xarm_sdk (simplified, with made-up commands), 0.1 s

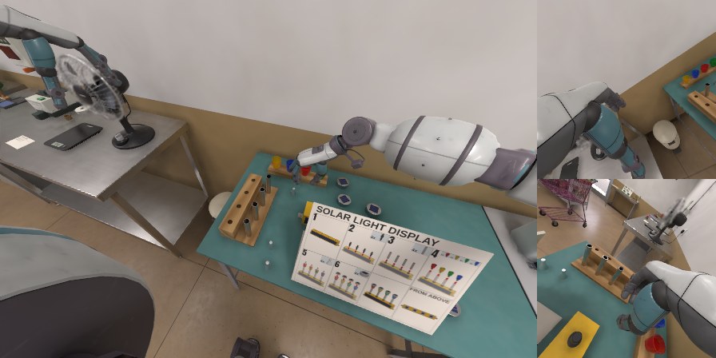R 628 52 176, -1 2 -100, -11 99 2, 34, tips 21 31 153, 33 85 155, 9 85 154. L 441 627 499, 0 0 -100, -100 -1 0, 119, tips 21 14 152, 30 -130 154, 6 -130 154. Base. Camera 159 27 692, 62 23 -75, 35 -94 0
right.set_servo_cartesian([628.1, 52.5, 175.8, 178.8, -0.5, -173.8])
right.set_gripper_position(245)
right.move_thumb(21.5, 30.5, 153.1)
right.move_index(33.4, 85.5, 154.7)
right.move_middle(8.9, 85.1, 154.3)
left.set_servo_cartesian([441.5, 627.5, 498.9, -179.9, 0.0, -89.7])
left.set_gripper_position(850)
left.move_thumb(21.4, 13.6, 151.9)
left.move_index(29.9, -129.6, 153.6)
left.move_middle(5.8, -130.1, 154.5)
base.move(0.0, 0.0, 0.0)

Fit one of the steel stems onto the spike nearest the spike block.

right.set_servo_cartesian([632.9, 105.6, 170.8, 178.6, -0.1, -173.8])
right.set_gripper_position(248)
right.move_thumb(21.6, 30.5, 153.1)
right.move_index(34.1, 85.7, 154.4)
right.move_middle(8.9, 84.6, 154.2)
left.set_servo_cartesian([441.2, 627.6, 497.7, -179.9, -0.1, -89.7])
base.move(0.0, 0.1, 0.0)
